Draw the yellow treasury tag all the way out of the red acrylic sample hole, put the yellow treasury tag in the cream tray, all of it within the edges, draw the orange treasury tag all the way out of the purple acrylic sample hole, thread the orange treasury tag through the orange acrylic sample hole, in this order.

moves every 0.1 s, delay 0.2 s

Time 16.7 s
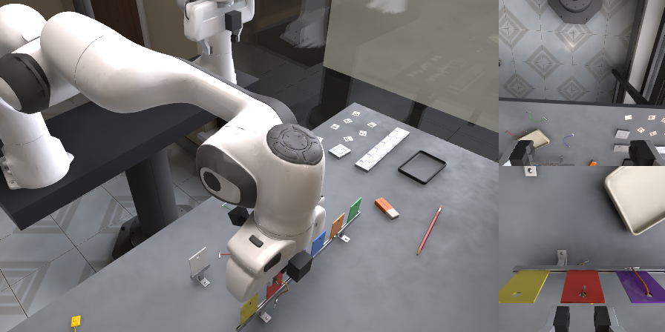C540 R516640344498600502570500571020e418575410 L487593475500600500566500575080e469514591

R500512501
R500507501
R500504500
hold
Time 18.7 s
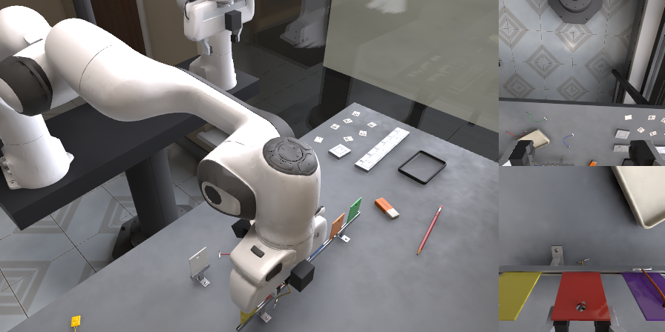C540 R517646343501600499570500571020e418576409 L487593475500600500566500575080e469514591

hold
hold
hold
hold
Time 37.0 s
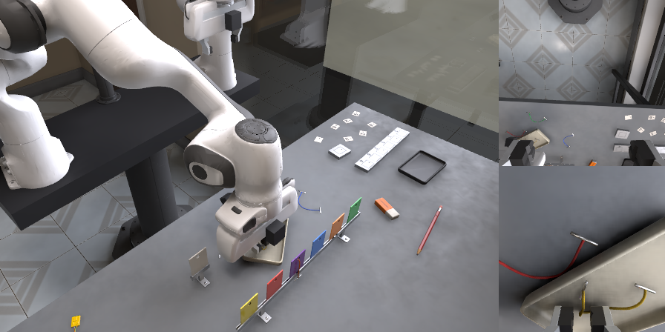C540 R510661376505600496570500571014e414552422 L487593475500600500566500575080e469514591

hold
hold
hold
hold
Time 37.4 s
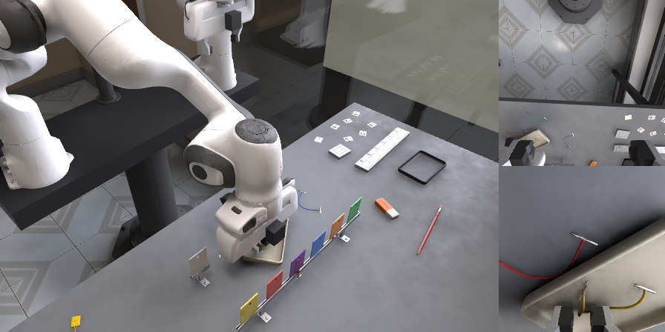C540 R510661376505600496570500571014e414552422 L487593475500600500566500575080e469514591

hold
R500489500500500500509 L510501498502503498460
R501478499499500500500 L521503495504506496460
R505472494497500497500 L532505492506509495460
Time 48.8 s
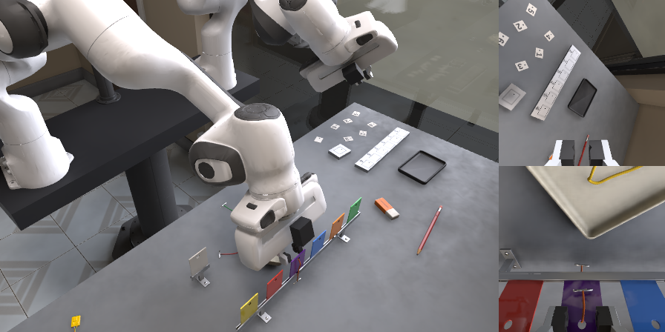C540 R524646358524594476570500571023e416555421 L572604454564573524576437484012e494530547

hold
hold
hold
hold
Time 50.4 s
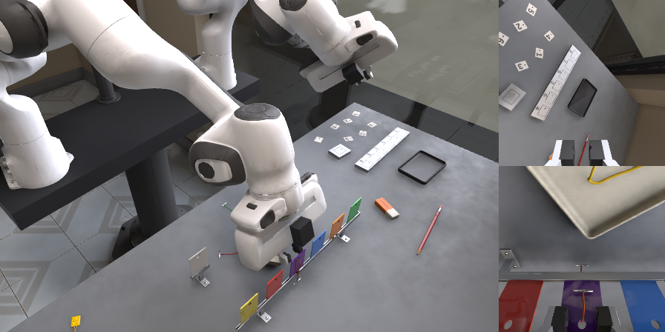C540 R524646358524594477570500571023e416555421 L572604454564573524576437484012e494530547

R500508501510500511500
R500507500510500510500
R500506501508500508500
R500505501505500505500
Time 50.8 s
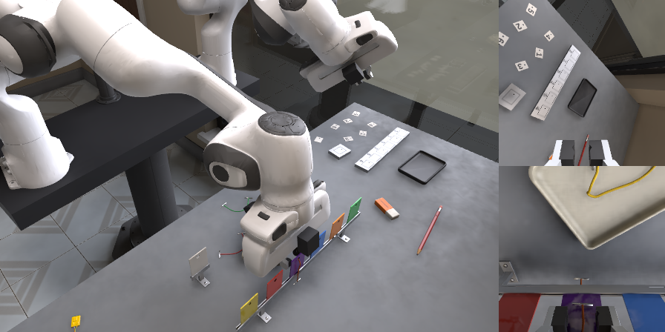C540 R524649358510599490570500571023e418562418 L572604454564573524576437484012e494530547

R501505501
R501504500
R502504501
R503502502500499500500
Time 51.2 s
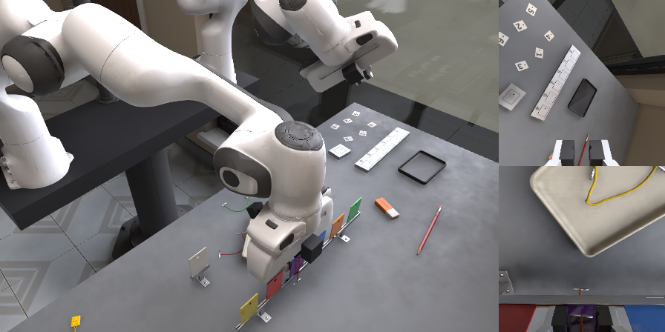C540 R524651359504600496570500571023e420569416 L572604454564573524576437484012e494530547

R502501503500498500500
R501500503500496499500
R501500504499493498500
R500500503498491498500
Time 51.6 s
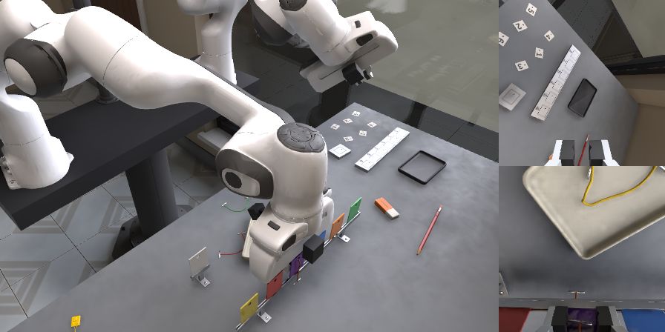C540 R525652360504600496569500573023e421571416 L572604454564573524576437484012e494530547

R500500503499491498500
R499500502499491498500
R498500501498491497500
R498500501497490496500
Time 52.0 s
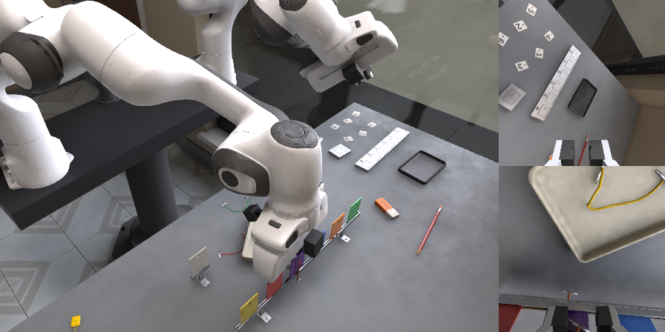C540 R525652361507600495558500581023e420568416 L572604454564573524576437484012e494530547

R499500501498490496500
R499500501498492497500
R499500501499494497500
hold
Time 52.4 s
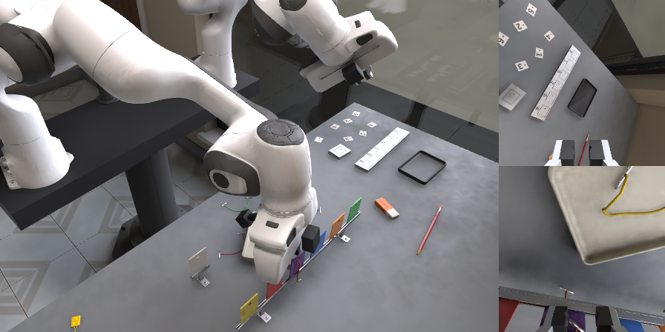C540 R525652361513599493547500588023e417563416 L572604454564573524576437484012e494530547

hold
R500500501500500500500
hold
hold
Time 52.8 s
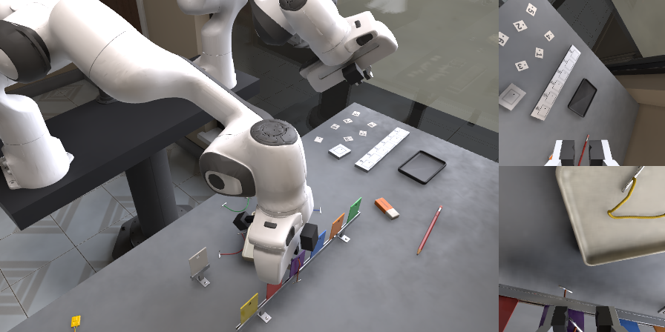C540 R524652362516598493542500591023e416562415 L572604454564573524576437484012e494530547

hold
R500500500500500500477
hold
hold
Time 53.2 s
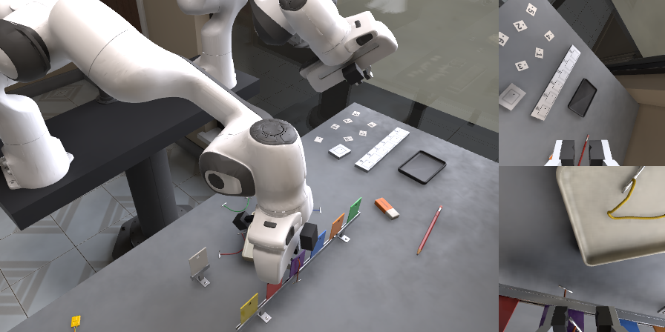C540 R524652362516598493542500591023e416562415 L572604454564573524576437484012e494530547

hold
hold
hold
hold
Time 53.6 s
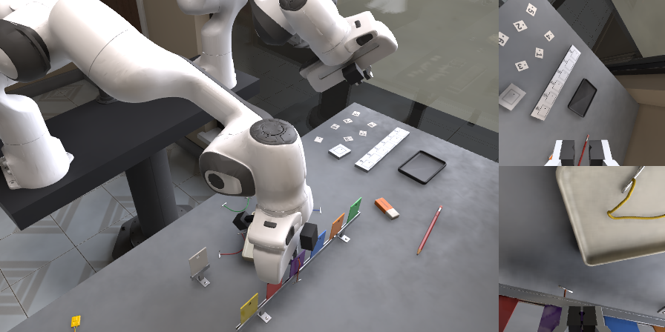C540 R524652362516598493542500591001e416562415 L572604454564573524576437484012e494530547

hold
R497499500500501501500
R495497502501503502500
R495495501502506503500
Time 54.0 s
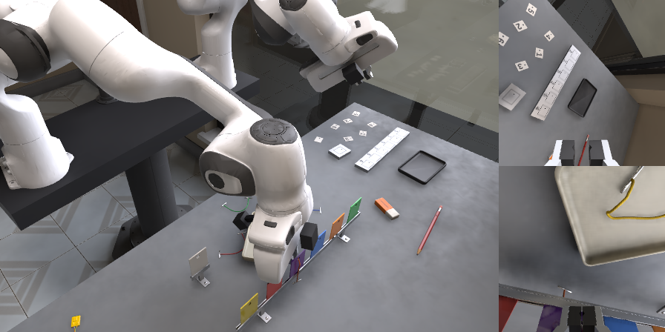C540 R524652362516598493542500591001e416562415 L572604454564573524576437484012e494530547

R497493501504509505500
R497492499505512507500
R496492498505514508500
R497494498506513508500
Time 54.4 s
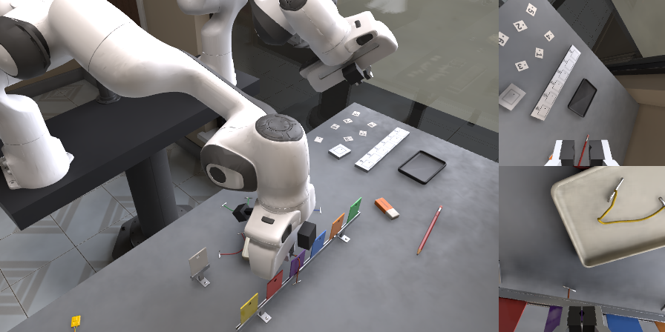C540 R522650362509599496552499586001e416561416 L572604454564573524576437484012e494530547

R499495499506512508500
R499496498504509506500
R499497499502506504500
hold
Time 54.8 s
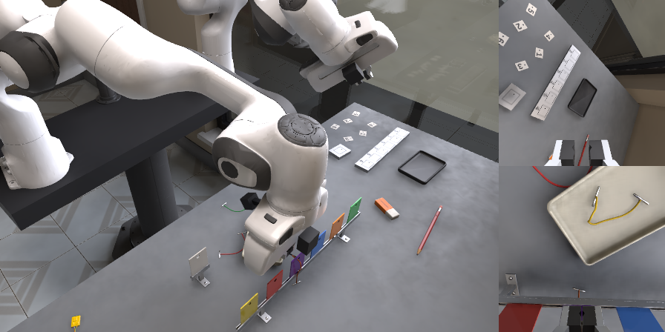C540 R521647361498600503568499574001e419567416 L572604454564573524576437484012e494530547

hold
hold
hold
hold
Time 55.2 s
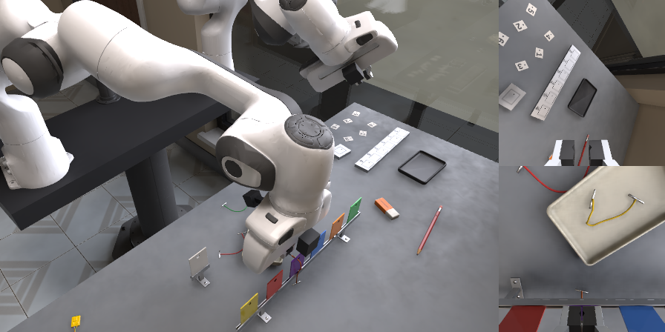C540 R521647361495600505570500571001e420570416 L572604454564573524576437484012e494530547

R501499499
R503499499
R503500498
R503501497
R503500497
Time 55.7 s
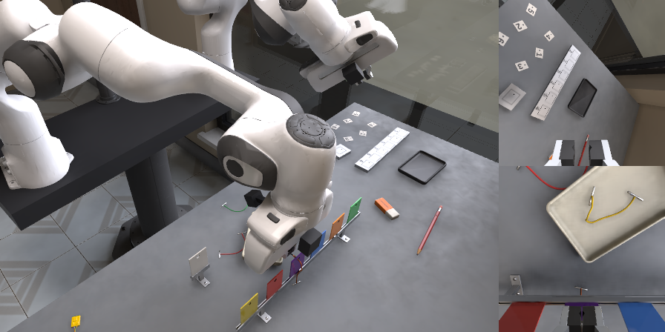C540 R522646361495600505570500571001e420571415 L572604454564573524576437484012e494530547

R503500498
R502501498
R501501498
hold
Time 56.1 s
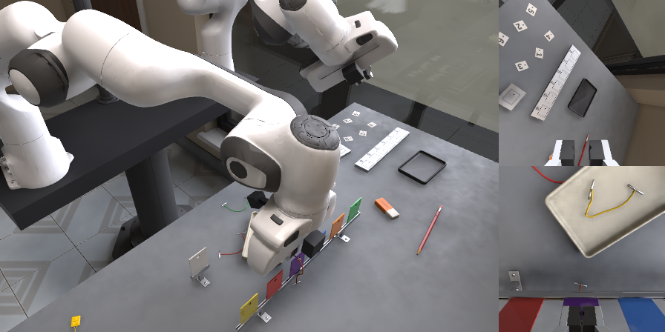C540 R523646360495600505570500571001e421575415 L572604454564573524576437484012e494530547

hold
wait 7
R499501501
hold
R500501500
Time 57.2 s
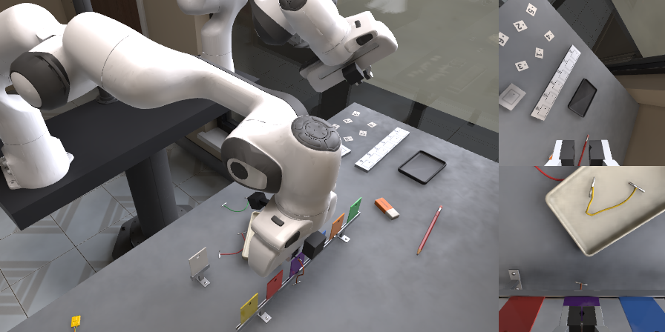C540 R523646359495600505570500571001e422576415 L572604454564573524576437484012e494530547

hold
hold
hold
hold
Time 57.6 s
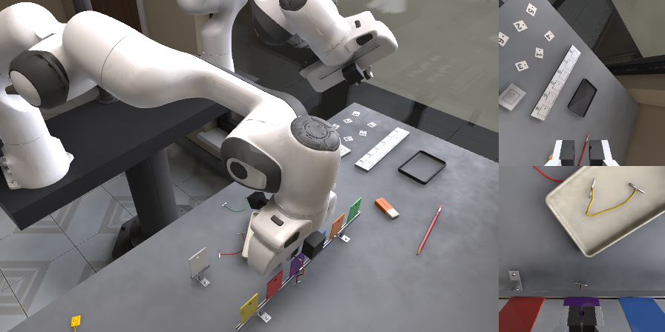C540 R523646359495600505570500571001e422575415 L572604454564573524576437484012e494530547

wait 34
R501501500
hold
hold
R500501500
hold
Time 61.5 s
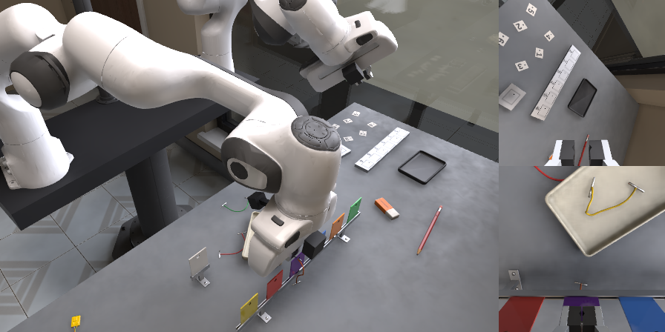C540 R523646359495600504570500571001e422576415 L572604454564573524576437484012e494530547

hold
R500501500500500500513
hold
hold
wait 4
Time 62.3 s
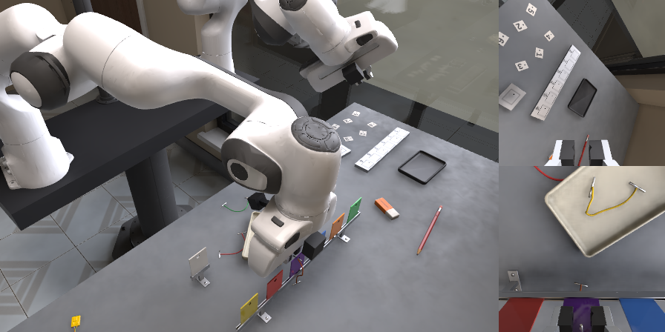C540 R523647359495600505570500571014e422576415 L572604454564573524576437484012e494530547

hold
hold
hold
hold
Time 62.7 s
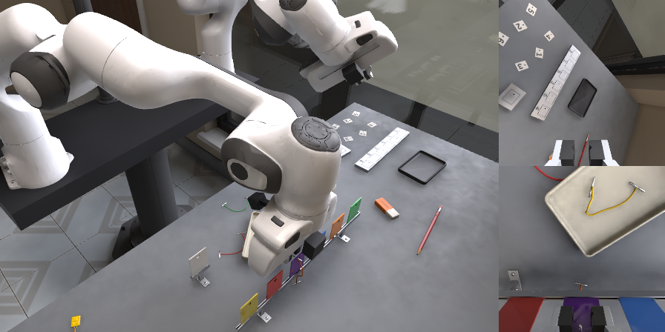C540 R523646359495600504570500571014e422576415 L572604454564573524576437484012e494530547

hold
hold
hold
hold
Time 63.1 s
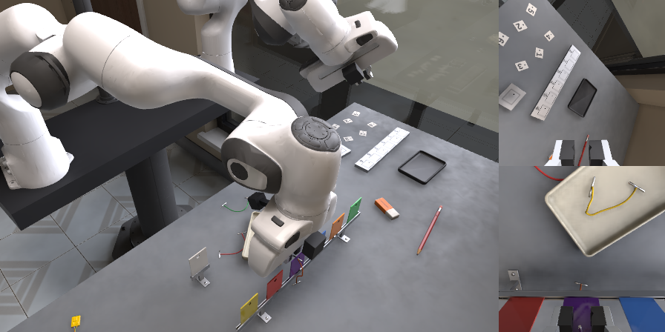C540 R523646359495600504570500571014e422576415 L572604454564573524576437484012e494530547

hold
hold
hold
hold
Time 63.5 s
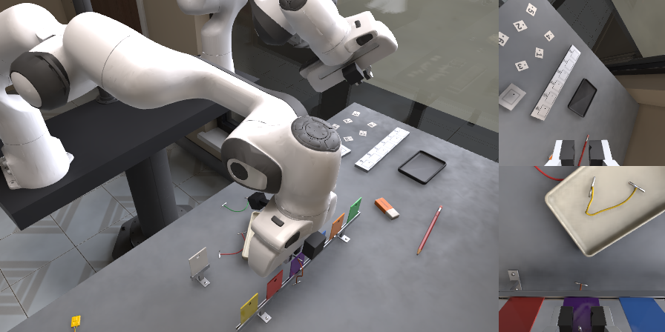C540 R523646359495600504570500571014e422576415 L572604454564573524576437484012e494530547

R501500499501500500486
R502500498
R501501498500500501500
R500500500
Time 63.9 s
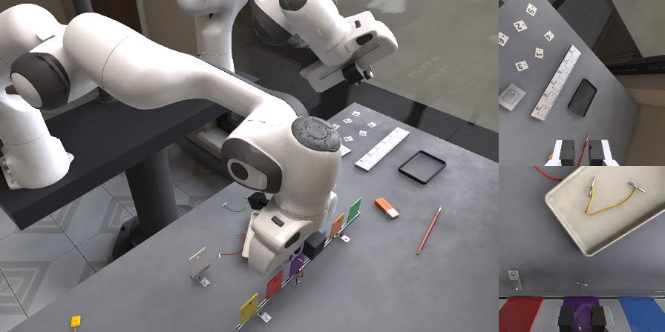C540 R524646359496600505570500571014e422577415 L572604454564573524576437484012e494530547

hold
hold
hold
hold
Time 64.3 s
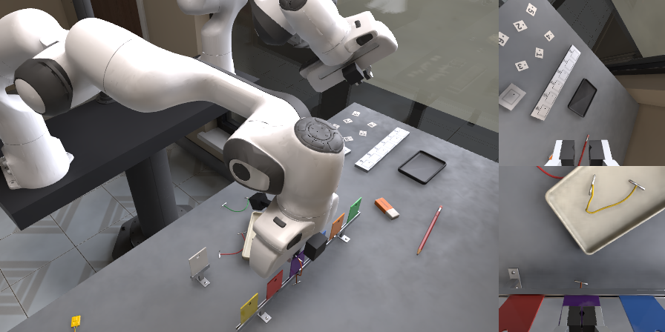C540 R524646359495600505570500571001e422579415 L572604454564573524576437484012e494530547

hold
hold
hold
hold
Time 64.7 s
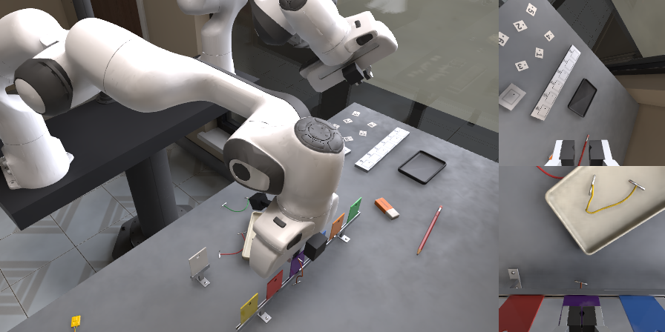C540 R524646359495600505570500571001e422579415 L572604454564573524576437484012e494530547

R501501500497500497500
R500502500495500494500
R499501500492500492500
R499502500490500491500
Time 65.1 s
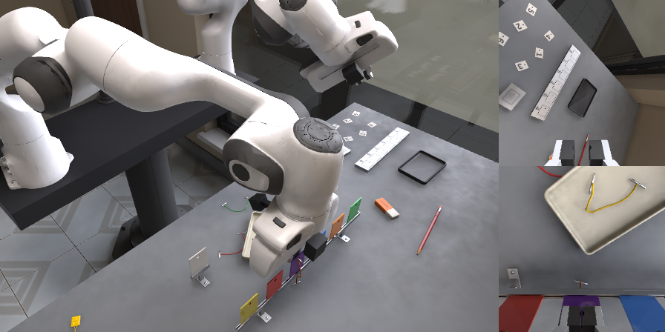C540 R524647359496600503570500571001e422576415 L572604454564573524576437484012e494530547

R499502501491500491500
R499501501493500492500
R500501500495500494500e494488501
R501501501497500497500
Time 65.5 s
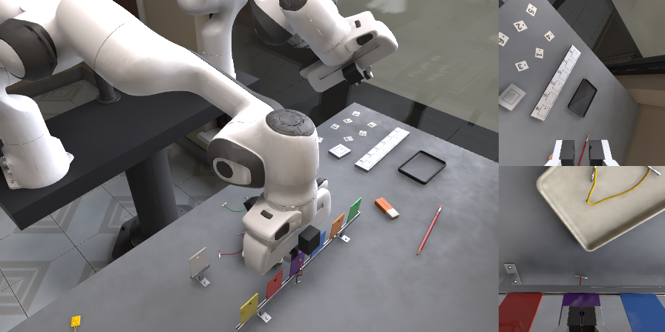C540 R524647359509599491570500571001e418562418 L572604454564573524576437484012e494530547

R501501499498500499500
hold
hold
hold
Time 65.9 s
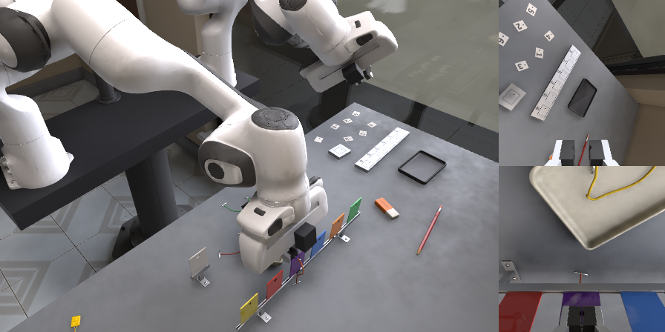C540 R524648359514598485570500571001e417559418 L572604454564573524576437484012e494530547

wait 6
R500500499
hold
hold
hold
hold
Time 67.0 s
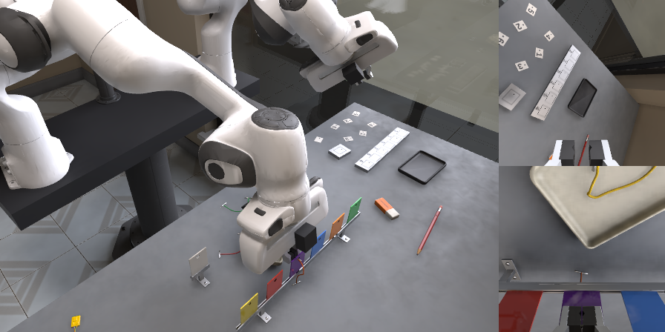C540 R524648359514598485570500571001e417559418 L572604454564573524576437484012e494530547

R500500500500500500511
hold
hold
hold
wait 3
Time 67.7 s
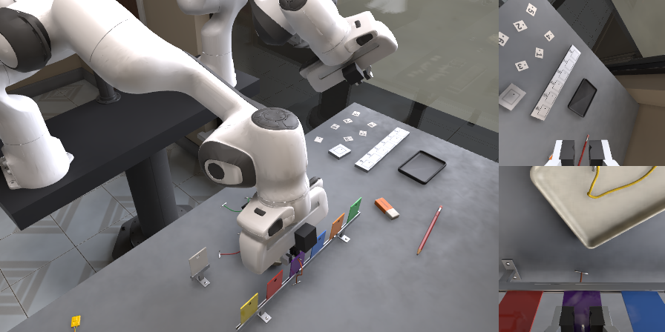C540 R524648359514598485570500571012e417559418 L572604454564573524576437484012e494530547

hold
hold
hold
hold
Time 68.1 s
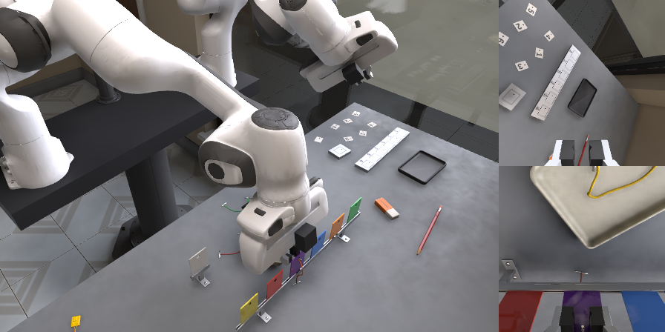C540 R524648359514598485570500571012e417559418 L572604454564573524576437484012e494530547

hold
hold
hold
hold
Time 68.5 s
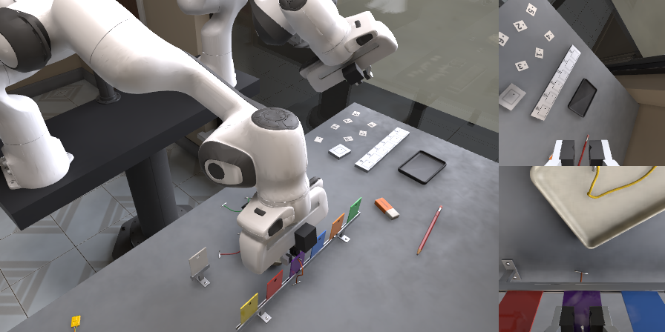C540 R524648359514598485570500571012e417559418 L572604454564573524576437484012e494530547

hold
R500490500500500500508 L499501498502502498500
R500480500 L498503497504505497500
R503478497502497501500 L497505495506509495500
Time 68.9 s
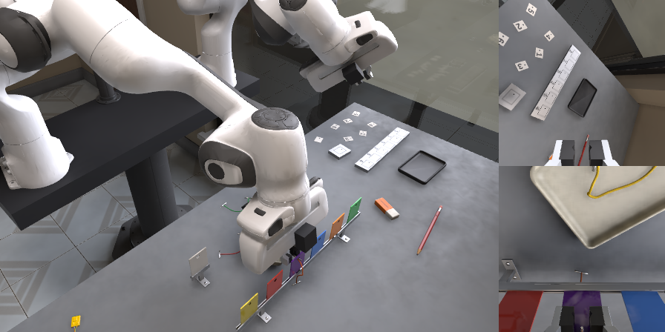C540 R524648359514598485570501571012e417559418 L572604454565572524576437484012e494530547

R506487494503495504500 L497505493507511493500
R509496489504493506500 L496508491508513492500
R511498490505492506500 L496508492509514491500
R509499491504493505500 L496507492509514491500
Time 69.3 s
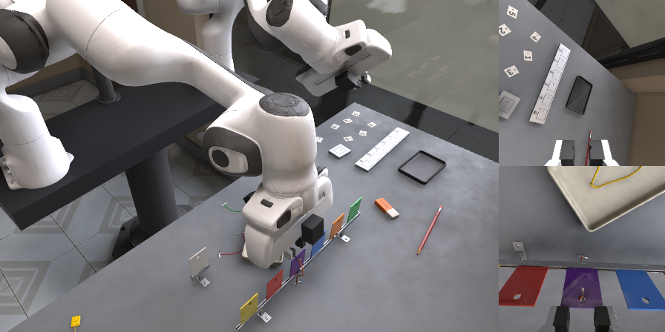C540 R525640357511599489566501575020e416559418 L570606451574564521567433467012e493531545

R506501494503493504500 L495507491509514491500
R503501498501483503500 L495507491509514491500
R501501500499469502500 L495508490509514492500
R500500500498459502500 L495507491509514492500
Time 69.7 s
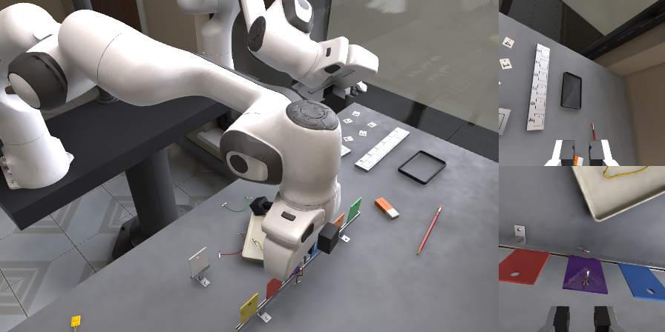C540 R529640353505600495555501583020e421575414 L568609447585551511548432445012e491531544

R500500500497453502500 L495507491509514491500
R499500499497450502500 L495508491509514491500
R500499500497448502500 L495508491509514491500
R501500500497448503500 L494507490509514492500
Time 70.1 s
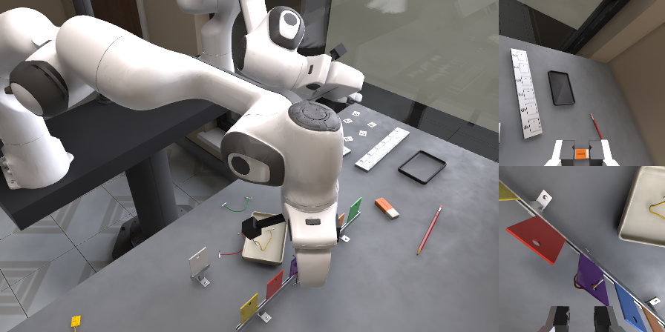C540 R529640354505600495492505600020e421577413 L566613443592538498525436427012e490532542

R500500500497448503500 L494508491509514492500
R500501500498448503500 L495507491509514491500
R500499499498448502500 L494508491509514491500
R500500500498448502500 L495508490509514492500
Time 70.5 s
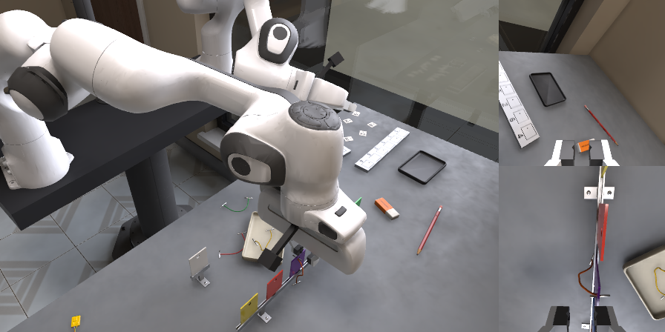C540 R529640354505600495421507561020e420577412 L564616439595527483500446416012e489533541

R499500500497448503500 L495508491509514492500
R501500500497449503500 L495508491509514491500
R500500500498451502500 L494508491509514491500
R499501500499456502500 L493507490509514492500
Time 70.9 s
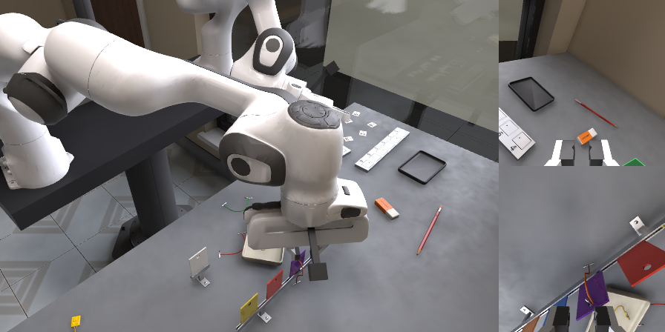C540 R529639354505600494401504484020e419577411 L561619435592518465475460412012e489534539

R500501500498465502500 L494507490509514492500
R501507500499480501500 L495509490509514491500
R500512500 L494509491509514491500
R500512501 L494507491508513492500
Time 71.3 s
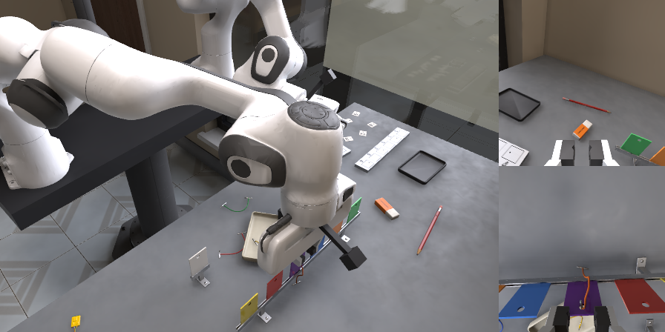C540 R529640354505600495429500430020e419578410 L559623430585512448451478415012e489536537

R500509501 L495507492508512493500
R500506500 L496506494506510495500
R499506500 L497503496504507496500
R500504501 L499501497503504497500
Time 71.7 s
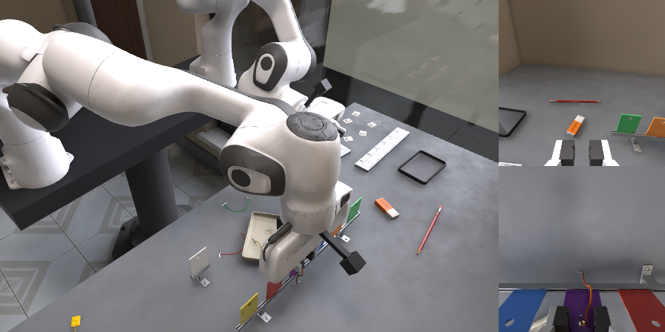C540 R529645354505600495430500429020e419579409 L556626427574511434434495425012e489538536

L499501498502502499500
hold
hold
hold
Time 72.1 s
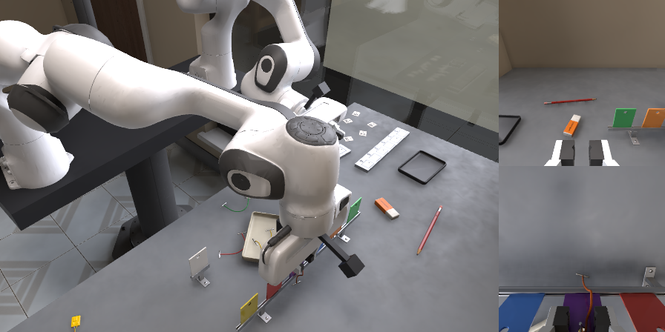C540 R529646354505600495430500429020e419580409 L555627425571511430430500429012e489538535

R500500500500500500480 L500501500
hold
hold
hold
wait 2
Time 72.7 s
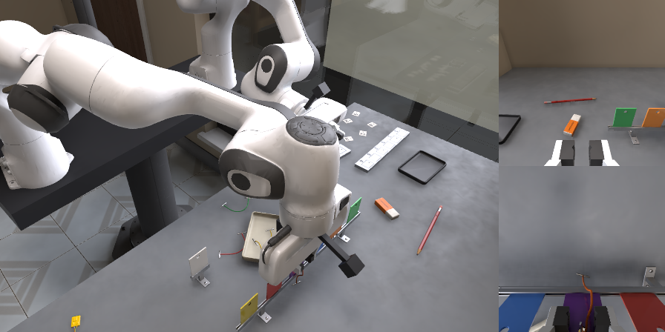C540 R529646354505600495430500429020e419580409 L555627425571511430430500429012e489538535

hold
hold
R504498495499500498500
R509496491498500496500 L499500498
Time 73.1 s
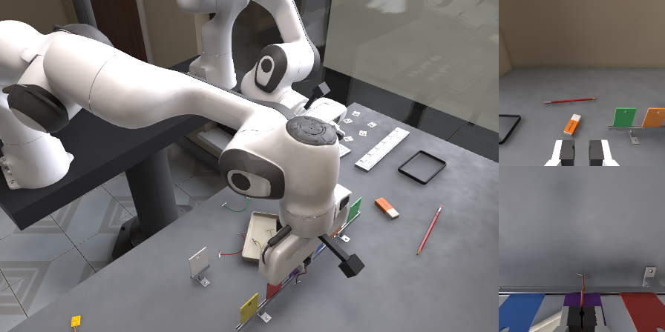C540 R529646354505600495430500429001e419580409 L555627425571511430430500429012e489538535

R511491492498500494500 L495504490499501499500
R512484498498500493500 L490508479
R514475505500500492500 L484513468499500498500
R519473514502500490500 L480514461498500498500
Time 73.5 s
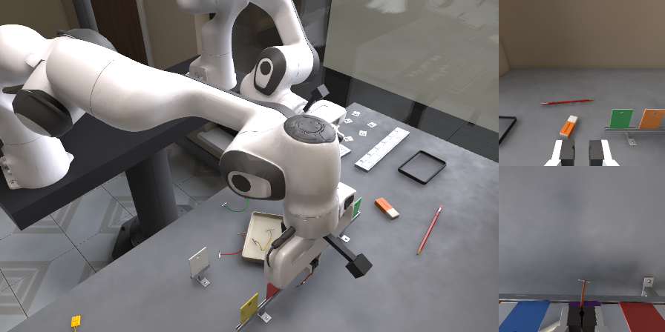C540 R533643351512599493430503429001e420582409 L554628422570510430429500429012e489539534

R525480522502500489500 L477517458498500498500
R529492529502500490500 L480516458498500498500
R532500532503500490500 L484516461498500498500
R529502529503500490500 L490515466
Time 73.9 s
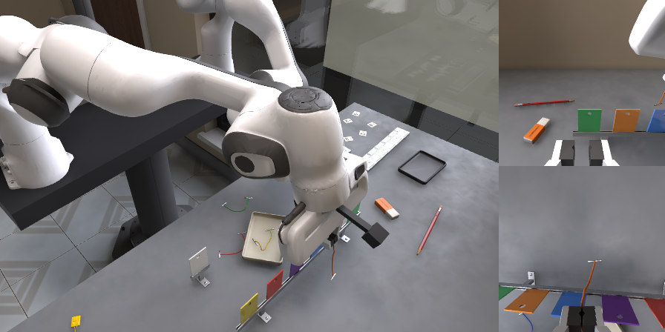C540 R542633359526596495431515429001e419577410 L546634405571506430430500429012e488551525

R521508522502500493500 L496514470499501499500
R515517517501500496500 L502514474
R509521511 L504512478
R505517507 L504509483
